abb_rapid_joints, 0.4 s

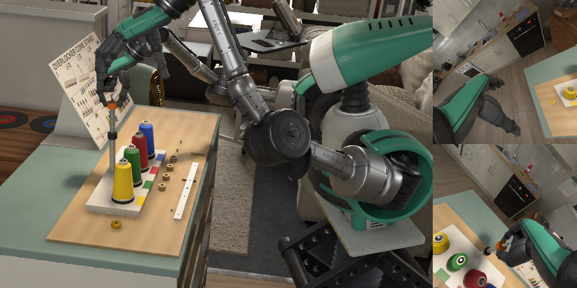R joints 92 36 -44 84 52 -99 30, 634 -223 1101, 1 -2 -100, 100 -1 1, 10, tips 17 29 124, 17 63 126, 6 45 70, -10 42 62, -22 41 56. L joints 119 12 -40 58 47 -115 28, 584 120 1296, 0 -1 -100, -100 0 0, 96, tips 15 12 123, 21 -106 124, 4 -106 125, -13 -107 122, -28 -104 102. Torso joints 196. Base. Camera 602 1126 1627, -17 -89 -43, -99 15 8
T_ROB_R: MoveAbsJ [92.2,36.4,-44.4,84.1,51.9,-98.5,30.2], vmax, fine, tool0;
T_ROB_R: g_MoveTo 9.9;
T_ROB_R: Set_thumb [17.2,28.9,124.4];
T_ROB_R: Set_index [16.8,62.8,125.5];
T_ROB_R: Set_middle [6.4,44.8,69.7];
T_ROB_R: Set_ring [-9.6,41.9,62.1];
T_ROB_R: Set_little [-21.9,40.9,56.1];
T_ROB_L: MoveAbsJ [119.4,11.6,-39.6,58.4,46.5,-115.1,28.4], vmax, fine, tool0;
T_ROB_L: g_MoveTo 96.0;
T_ROB_L: Set_thumb [15.1,12.0,123.1];
T_ROB_L: Set_index [21.1,-105.7,124.2];
T_ROB_L: Set_middle [4.0,-106.2,125.3];
T_ROB_L: Set_ring [-12.5,-106.9,121.5];
T_ROB_L: Set_little [-28.1,-104.4,102.2];
Set_torso [196.3];
Set_base [0.0,0.0,0.0];

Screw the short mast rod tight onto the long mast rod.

T_ROB_R: MoveAbsJ [92.2,36.4,-44.4,84.2,51.9,-98.6,30.3], vmax, fine, tool0;
T_ROB_R: g_MoveTo 16.2;
T_ROB_R: Set_thumb [16.3,24.6,123.8];
T_ROB_R: Set_index [16.9,67.3,125.7];
T_ROB_R: Set_middle [6.4,44.8,68.9];
T_ROB_R: Set_ring [-9.7,41.9,61.7];
T_ROB_R: Set_little [-21.7,40.9,56.1];
Set_base [0.2,0.0,0.0];
